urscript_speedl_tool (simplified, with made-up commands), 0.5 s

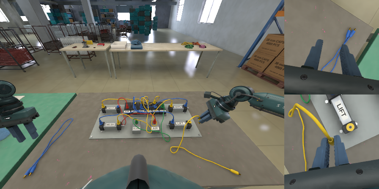R 319 428 312, -37 93 8, 23 1 97, 11. L -477 388 195, 11 94 -33, -95 0 -31, 34. Base. Head -2 39. Camera 586, 0 63 78, 100 0 0

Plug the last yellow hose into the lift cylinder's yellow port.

right: speedl(in_tool([-0.008, 0.018, 0.050, -0.02, 0.62, 0.00]), a=5)
right: rq_move(255)
left: speedl(in_tool([0.000, 0.000, 0.000, 0.00, 0.00, 0.00]), a=5)
left: rq_move(176)
set_base([0.000, 0.000, 0.000])
set_head([0.00, 0.00])
